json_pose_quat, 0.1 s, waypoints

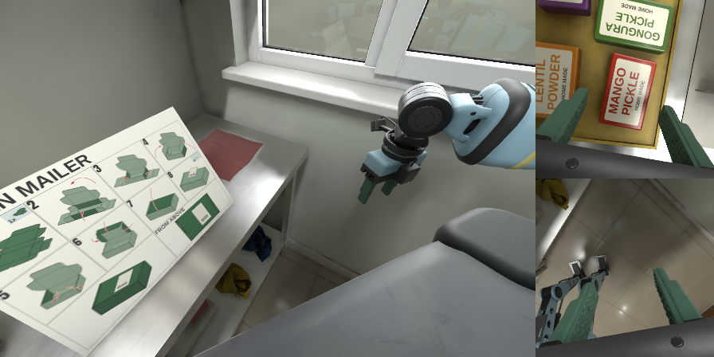R 346 -386 1023, 0 1 -100, 0 -100 -1, 60. L 564 379 968, 16 -26 -95, -85 -53 1, 76. Base. Head -22 45. Camera 145 -30 1394, 65 -27 -71, -38 -93 0
{"right": {"position": [0.346, -0.386, 1.023], "rotation": [0.006, -1.000, 0.001, 0.002], "gripper": 0.060}, "left": {"position": [0.564, 0.379, 0.968], "rotation": [0.078, 0.865, -0.478, 0.134], "gripper": 0.076}, "base": [0.000, 0.000, 0.000], "head": [-0.386, 0.786]}

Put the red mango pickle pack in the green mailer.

{"right": {"position": [0.347, -0.385, 1.024], "rotation": [0.007, -1.000, 0.002, -0.002]}, "left": {"position": [0.571, 0.369, 0.929], "rotation": [0.077, 0.864, -0.479, 0.135]}, "head": [-0.391, 0.786]}
